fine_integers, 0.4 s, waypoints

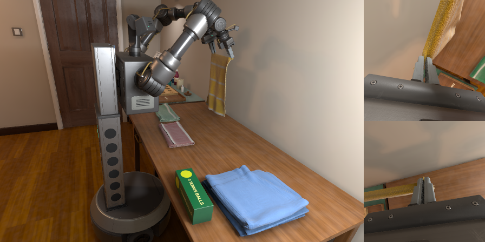R 607 -104 1209, 59 1 -81, -4 -100 -5, 3. L 611 105 1212, 42 -1 -91, -91 -3 -42, 6. Base. Camera -210 -1184 1353, 39 82 -41, 91 -41 6
60669,-10448,120852,-29585,840,-9585,292,61097,10453,121150,-20100,19633,-4553,564,0,0,0

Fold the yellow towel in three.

60774,-10411,120807,-29712,881,-9639,105,61133,11102,121049,-20124,19537,-4448,684,-14,0,-399
